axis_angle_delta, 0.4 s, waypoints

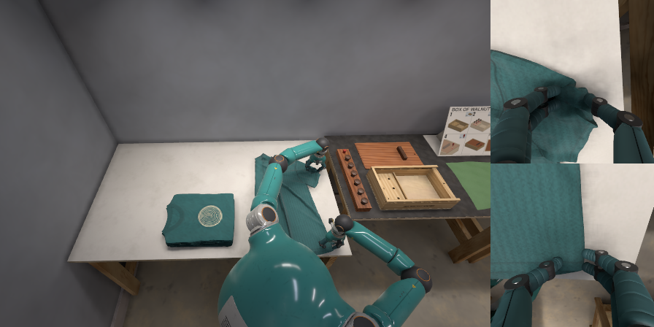R 362 50 18, 0 1 -100, 88 -47 0, 28, tips 0 -23 145, 12 22 147, -12 22 147. L 646 432 19, 6 4 -100, 66 -75 1, 34, tips 0 26 146, 12 -25 146, -12 -24 146. Base. Camera -247 -117 1201, 37 53 -76, 82 -58 -1

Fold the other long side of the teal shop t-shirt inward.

right position: 0.1 -0.1 -0.4; rotation: 0.42 -0.90 0.14 0.5; gripper: 2.9; thumb: 0.0 0.0 0.1; index: 0.0 0.0 0.0; middle: 0.0 0.0 0.0
left position: 0.0 0.0 -0.3; gripper: 3.4; thumb: 0.0 0.0 0.0; index: 0.0 0.0 0.0; middle: 0.0 -0.2 0.1
base: 0.0 0.0 0.0
